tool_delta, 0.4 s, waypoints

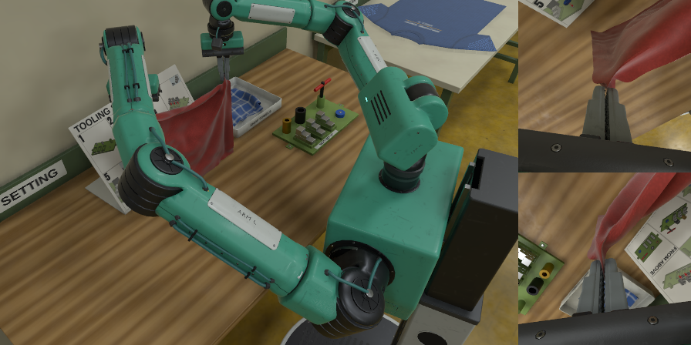R -103 671 1096, 0 100 0, -99 0 -13, 3. L -293 665 876, -1 100 0, 100 1 6, 2. Base. Camera 1023, 0 69 72, 100 1 0

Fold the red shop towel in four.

R500500495500500499503 L500501494500500500499 B500500500
